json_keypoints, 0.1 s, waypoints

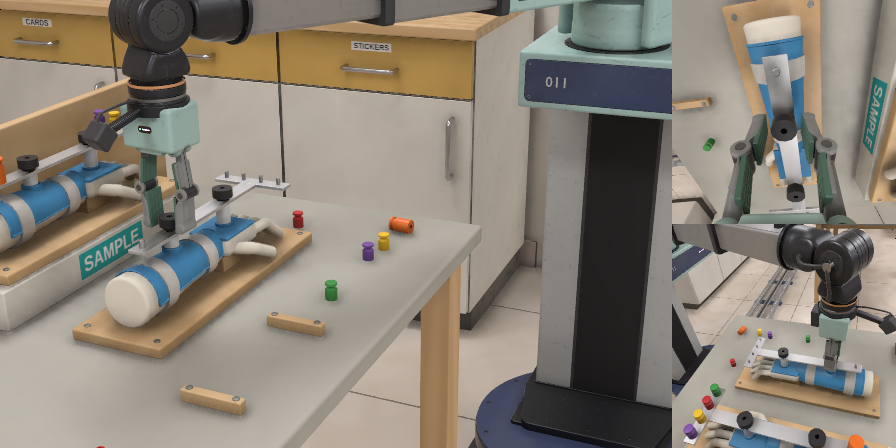R 784 -358 101, 0 0 -100, -10 -99 0, 35. Camera 1678 291 516, -84 -41 -37, -43 90 -2
{"arm": {"points": [784.4, -358.7, 221.1, 787.1, -331.3, 101.2, 781.4, -385.6, 101.1]}}

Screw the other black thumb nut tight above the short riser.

{"arm": {"points": [784.0, -358.3, 221.0, 766.5, -337.2, 101.1, 800.9, -379.6, 101.0]}}
